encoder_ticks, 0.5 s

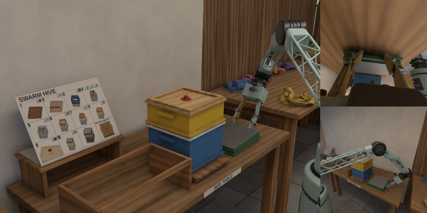R joints 46 66 67 26 76 31, 716 -505 51, 0 60 -80, -100 0 0, 89. Torso joints 85. Base. Camera -290 1264 874, 64 -69 -34, -73 -68 -1
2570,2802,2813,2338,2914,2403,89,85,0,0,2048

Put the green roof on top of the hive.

2513,2635,2988,2253,2741,2482,74,85,0,0,2048
